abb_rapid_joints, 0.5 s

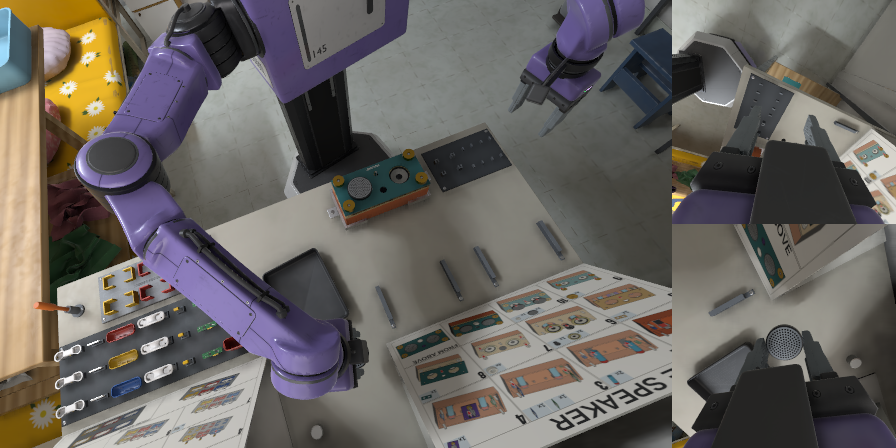R joints 104 48 65 70 -44 -84 -21, 625 -325 71, 11 18 -98, 88 -47 1, 50. L joints 129 48 56 111 84 93 -62, 466 197 141, 0 0 -100, 100 5 0, 63. Torso joints 634. Base. Camera 643 -291 685, -36 11 -93, 54 83 -11
T_ROB_R: MoveAbsJ [104.0,47.7,64.9,70.1,-44.0,-83.6,-20.9], vmax, fine, tool0;
T_ROB_R: g_MoveTo 50.3;
T_ROB_L: MoveAbsJ [128.6,48.0,55.6,111.1,84.3,93.4,-62.3], vmax, fine, tool0;
T_ROB_L: g_MoveTo 63.0;
Set_torso [633.5];
Set_base [0.0,0.0,0.0];

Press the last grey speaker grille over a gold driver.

T_ROB_R: MoveAbsJ [112.3,54.6,64.4,101.7,-49.6,-83.0,-2.2], vmax, fine, tool0;
T_ROB_R: g_MoveTo 40.3;
T_ROB_L: MoveAbsJ [128.5,48.0,55.5,111.2,84.2,93.2,-62.1], vmax, fine, tool0;
Set_torso [634.8];
Set_base [0.0,0.1,0.0];
